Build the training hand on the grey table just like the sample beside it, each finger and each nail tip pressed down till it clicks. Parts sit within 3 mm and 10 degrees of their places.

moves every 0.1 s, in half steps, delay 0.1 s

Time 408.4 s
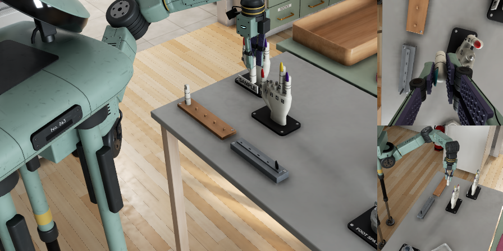C536 R531698600499600499567501574016e446665606

R571504521
R544540515
R519552510
R505542504
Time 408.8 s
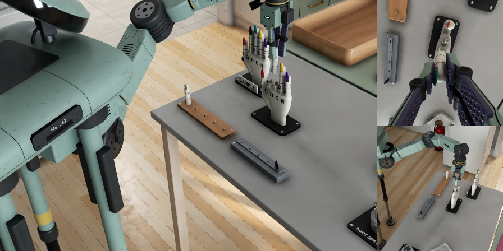C536 R546697604499600500567501574016e461665601

R500522500
hold
hold
R500502500
R499504498
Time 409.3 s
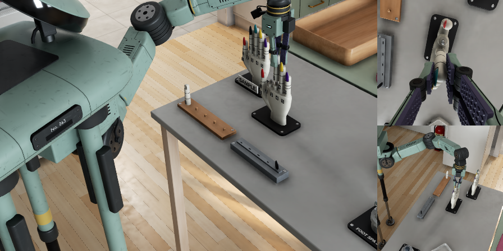C536 R547703604500600500567500574016e461668602

R499508498
R500510500e498512505
R500512500
R500512500
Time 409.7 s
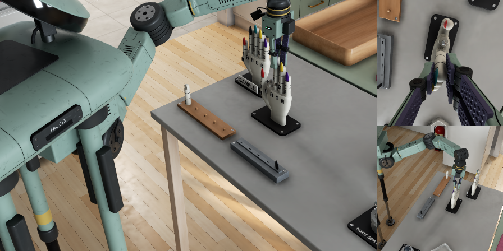C536 R547704604500600500567500574016e460669603

R500510500
R500510500
R500512500
R500512500
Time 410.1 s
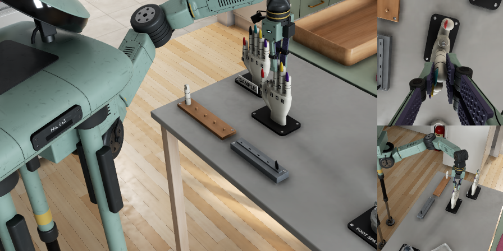C536 R547706604500600500567500574016e460670604

R500516500500502500500
R500522500
R501526502498500501500
R501532502
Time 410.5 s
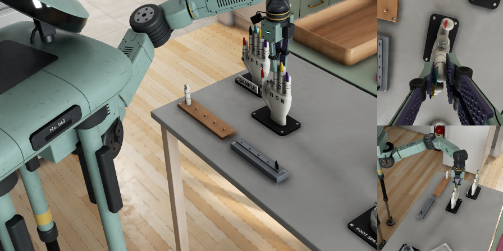C536 R547707604501600501568499574016e460670604

R503502501500500500500
R502502499498500501500
hold
hold
